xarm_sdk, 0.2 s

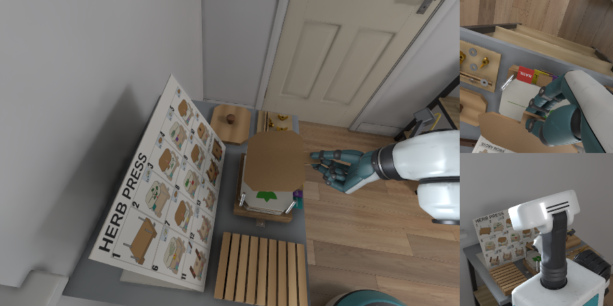R 486 -514 190, 72 -59 -37, -38 11 -92, 0, tips 15 41 124, 23 54 125, 7 54 125, -10 42 56, -22 42 51. Base. Camera 746 -232 608, -11 -58 -80, -99 9 8
arm.set_servo_cartesian([485.9, -514.4, 189.9, -112.0, -8.1, -126.0])
arm.set_gripper_position(0)
arm.move_thumb(15.1, 40.7, 124.0)
arm.move_index(23.5, 54.4, 125.0)
arm.move_middle(6.8, 54.0, 125.4)
arm.move_ring(-10.5, 42.0, 56.3)
arm.move_little(-21.9, 41.8, 51.5)
base.move(0.0, 0.0, 0.0)

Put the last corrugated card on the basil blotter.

arm.set_servo_cartesian([485.7, -514.8, 153.9, -111.9, -8.1, -125.9])
arm.set_gripper_position(3)
arm.move_thumb(17.4, 60.9, 115.5)
arm.move_index(21.7, 45.2, 121.4)
arm.move_middle(5.6, 43.9, 120.4)
arm.move_ring(-10.7, 42.2, 56.1)
arm.move_little(-21.4, 41.8, 51.4)
